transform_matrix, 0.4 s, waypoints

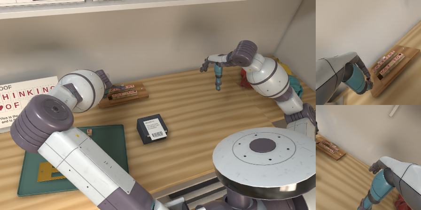R 720 -283 245, 0 0 -100, 100 0 0, 119, tips 21 -14 152, 30 130 154, 6 130 155. L 911 204 93, 14 0 -99, -96 24 -14, 4, tips 21 -41 153, 24 -75 155, 9 -55 79. Base. Camera -13 418 1018, 60 -35 -72, -39 -91 12
right matrix: 0.000 1.000 0.000 0.720 1.000 0.000 -0.001 -0.283 -0.001 0.000 -1.000 0.245; gripper: 0.119; thumb: 0.021 -0.014 0.152; index: 0.030 0.130 0.154; middle: 0.006 0.130 0.155
left matrix: -0.236 -0.962 0.139 0.911 -0.971 0.238 -0.003 0.204 -0.030 -0.135 -0.990 0.093; gripper: 0.004; thumb: 0.021 -0.041 0.153; index: 0.024 -0.075 0.155; middle: 0.009 -0.055 0.079
base: 0.000 0.000 0.000

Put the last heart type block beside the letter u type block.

right matrix: 0.000 1.000 -0.001 0.720 1.000 0.000 0.000 -0.282 0.000 -0.001 -1.000 0.245
left matrix: 0.068 -0.984 0.163 0.930 -0.998 -0.068 0.005 0.171 0.006 -0.163 -0.987 0.085; gripper: 0.000; thumb: 0.023 -0.056 0.148; index: 0.026 -0.060 0.150
